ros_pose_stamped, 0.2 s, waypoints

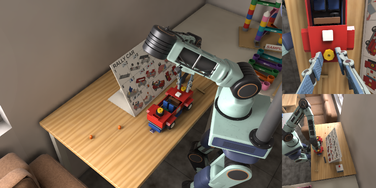R 253 -206 111, 0 0 -100, 98 -19 0, 34. Base. Camera 192 845 1138, 18 -66 -73, -96 -28 1
pose: {position: {x: 0.2532, y: -0.2058, z: 0.1107}, orientation: {x: 0.772, y: 0.636, z: 0.000, w: 0.002}}
gripper: {position: 0.0344}
base: {forward: 0.0000, left: 0.0000, turn_left: 0.000}

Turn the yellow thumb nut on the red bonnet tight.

pose: {position: {x: 0.2530, y: -0.2056, z: 0.1107}, orientation: {x: 0.769, y: 0.639, z: 0.000, w: 0.002}}
gripper: {position: 0.0356}
